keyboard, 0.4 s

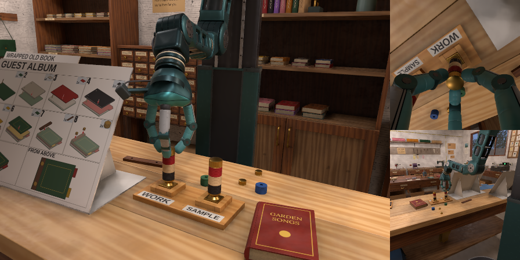R -50 212 620, 0 100 0, 8 0 100, 24, tips 0 -20 153, 17 10 152, -19 11 153. Base. Camera 320, 1 27 96, 100 -3 0

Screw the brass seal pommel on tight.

> i1 q38 z8 thumb 0 -5 0 index 4 3 1 middle -3 2 0
